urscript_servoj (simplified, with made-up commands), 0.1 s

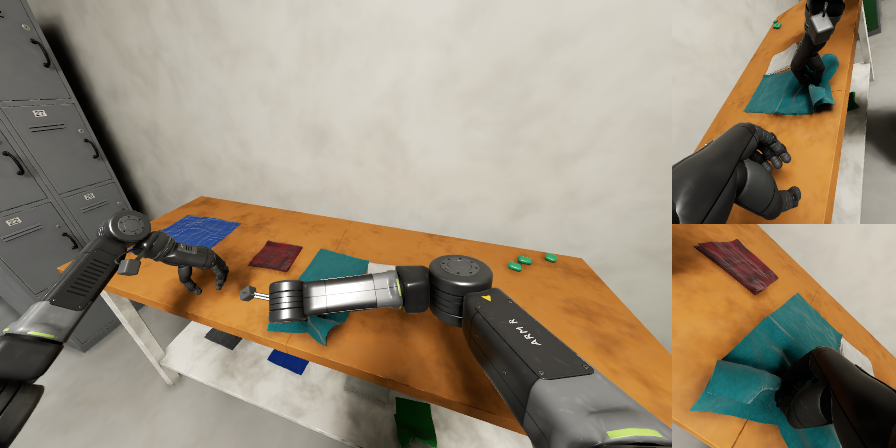R joints 80 12 -96 93 43 -93 107, 499 -4 897, 1 0 -100, 92 -39 0, 0, tips 18 49 120, 20 62 126, 4 56 124, -13 52 122, -28 54 110. L joints 64 34 -38 66 84 -89 -54, 570 238 985, 0 0 -100, -27 96 0, 32, tips 15 -23 124, 21 -70 125, 4 -70 125, -12 -71 122, -27 -73 109. Torso joints 320. Head -10 30. Camera 94 -14 1435, 84 -15 -52, -17 -99 1
right: servoj([1.3968, 0.2126, -1.6715, 1.6271, 0.7431, -1.6255, 1.8676])
right: rq_move(255)
right: set_thumb([0.018, 0.049, 0.120])
right: set_index([0.020, 0.062, 0.126])
right: set_middle([0.004, 0.056, 0.124])
right: set_ring([-0.013, 0.052, 0.122])
right: set_little([-0.028, 0.054, 0.110])
left: servoj([1.1205, 0.5993, -0.6600, 1.1544, 1.4666, -1.5614, -0.9444])
left: rq_move(171)
left: set_thumb([0.015, -0.023, 0.124])
left: set_index([0.021, -0.070, 0.125])
left: set_middle([0.004, -0.070, 0.125])
left: set_ring([-0.012, -0.071, 0.122])
left: set_little([-0.027, -0.073, 0.109])
set_torso([0.320])
set_head([-0.1707, 0.5192])

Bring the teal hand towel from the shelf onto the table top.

right: set_thumb([0.017, 0.052, 0.117])
right: set_index([0.020, 0.052, 0.122])
right: set_middle([0.004, 0.059, 0.123])
right: set_ring([-0.013, 0.058, 0.123])
right: set_little([-0.029, 0.062, 0.111])
left: rq_move(169)
left: set_thumb([0.015, -0.023, 0.125])
left: set_index([0.021, -0.071, 0.125])
set_head([-0.1732, 0.5194])
